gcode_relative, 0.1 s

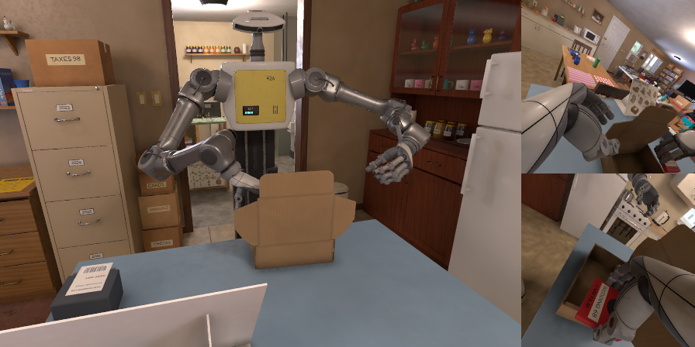R 564 -104 135, 0 0 -100, 18 98 0, 75, tips 11 5 134, 25 95 135, 7 96 135, -12 96 131. L 603 258 262, -4 -90 -43, -100 5 0, 35, tips 14 -25 134, 25 -77 135, 6 -76 135, -11 -77 131. Base. Camera 1403 -227 542, -94 16 -31, 18 98 -2

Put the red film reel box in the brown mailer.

T1 G91 G1 X2.9 Y21.0 Z-0.1 A-0.5 B-0.1 C1.4 S59.7
T2 G91 G1 X-0.1 Y0.3 Z0.0 A0.0 B0.0 C0.0 S34.8
